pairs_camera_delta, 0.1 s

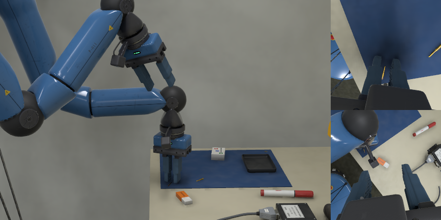R -14 -68 1344, 42 75 52, 87 -15 -47, 50. L 20 186 1535, 1 96 28, 92 10 -37, 16. Camera 626, -1 -96 -28

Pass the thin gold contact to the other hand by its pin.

R: position x=+0 y=+0 z=+0 | L: position x=+2 y=-34 z=+1 rotation rx=-1.8 ry=+6.3 rz=-1.2
